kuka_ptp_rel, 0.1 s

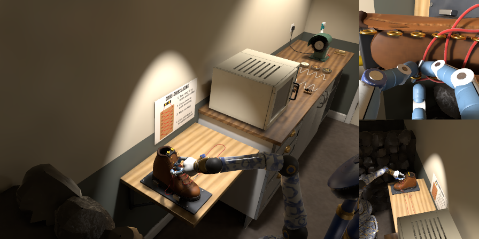R joints 40 20 70 92 -70 47 -89, 668 60 975, 81 -17 -56, -42 50 -76, 18, tips 0 -11 147, 10 5 147, -25 14 147. Torso joints 256. Base. Camera 121 1125 2038, 38 -75 -54, -87 -48 5

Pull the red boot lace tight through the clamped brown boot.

PTP_REL {A1 -0.58, A2 0.34, A3 -0.21, A4 -0.71, A5 0.13, A6 0.69, A7 0.22}
GRIP(3.0)
SET_thumb({thumb_x 0.0, thumb_y -4.2, thumb_z 1.8})
SET_index({index_x -1.2, index_y 2.5, index_z 1.4})
